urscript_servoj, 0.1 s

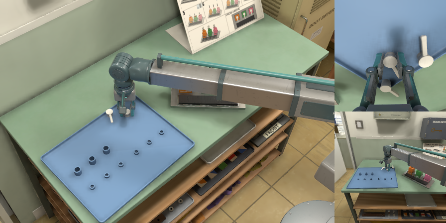R joints -31 87 196 196 0 -87 72, 777 441 23, 0 0 -100, 65 76 0, 24. Torso joints 612. Base. Camera -8 992 1184, 46 -44 -77, -68 -73 1
servoj([-0.5462, 1.5104, 0.196, 0.196, -0.0037, -1.5112, 1.2597])
rq_move(191)
set_torso([0.612])
set_base([0.000, 0.000, 0.0000])

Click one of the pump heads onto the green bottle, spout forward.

rq_move(212)
